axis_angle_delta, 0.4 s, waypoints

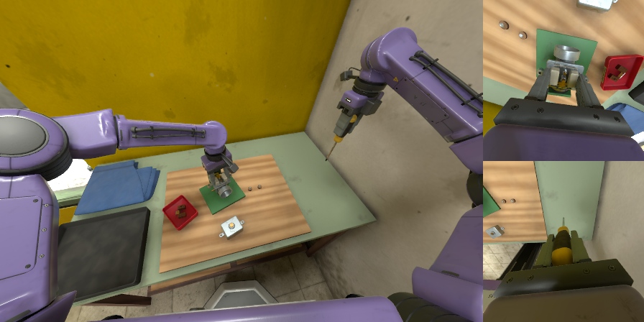R 528 -360 328, 0 0 -100, 31 -95 0, 30. L 508 53 137, 0 0 -100, -47 88 0, 50. Base. Camera 129 -6 641, 67 -4 -74, -7 -100 0

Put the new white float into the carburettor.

right position: 0.0 0.0 0.0; gripper: 0.0
left position: 0.0 0.1 -0.2; gripper: 6.3
